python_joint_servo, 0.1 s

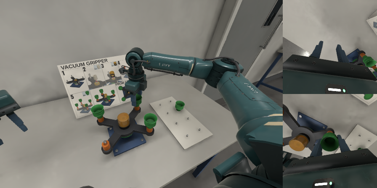R joints 90 41 -85 94 -90 95 14, 492 -188 143, 0 0 -100, 63 -77 0, 47. L joints 101 52 -88 106 -81 99 -96, 441 233 203, 0 0 -100, 50 -87 0, 44. Torso joints 350. Base. Camera 109 -37 492, 72 -33 -60, -42 -91 0
right.servo_j([1.563, 0.712, -1.476, 1.647, -1.572, 1.662, 0.249])
right.gripper.move(0.047)
left.servo_j([1.758, 0.913, -1.531, 1.849, -1.409, 1.720, -1.670])
left.gripper.move(0.044)
torso.move(0.350)
base.move(0.000, 0.000, 0.000)

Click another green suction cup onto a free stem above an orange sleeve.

right.servo_j([1.564, 0.709, -1.472, 1.639, -1.562, 1.669, 0.244])
right.gripper.move(0.067)
left.servo_j([1.756, 0.913, -1.532, 1.850, -1.410, 1.718, -1.670])
